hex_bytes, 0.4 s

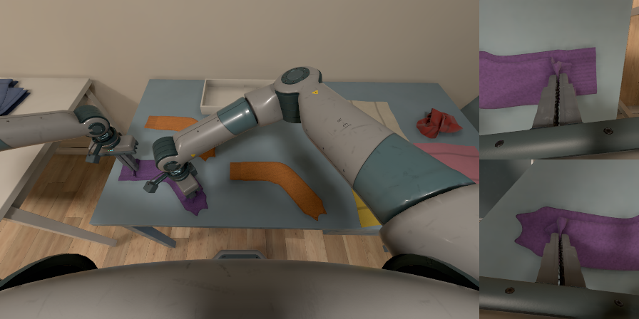R -173 661 264, 0 100 0, -62 0 79, 3. L -411 661 375, 0 100 0, -100 0 -9, 3. Base. Head 0 58. Camera 1509, 0 85 53, 100 0 0

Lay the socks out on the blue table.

8157F481A800800800FCB81680F817800800800FC0800800800800800
